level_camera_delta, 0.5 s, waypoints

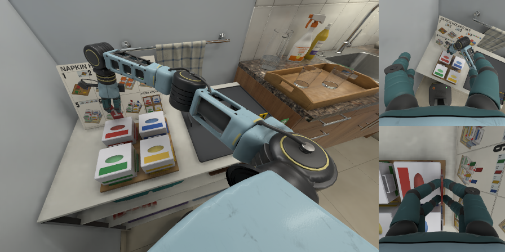R -331 369 421, -23 97 -6, -29 -1 96, 0, tips 18 -7 131, 19 8 131, -19 7 131, -19 -8 131. L -282 -105 195, -37 77 52, 77 -6 63, 112, tips 19 66 131, 19 -66 131, -19 -66 131, -19 66 131. Base. Head -41 49. Camera 505, 0 75 66, 100 0 0

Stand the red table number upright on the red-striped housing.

R498510500500500500501t500509496i500486493m500485492r500513493 L500500500500501500500 B500500500 E502500
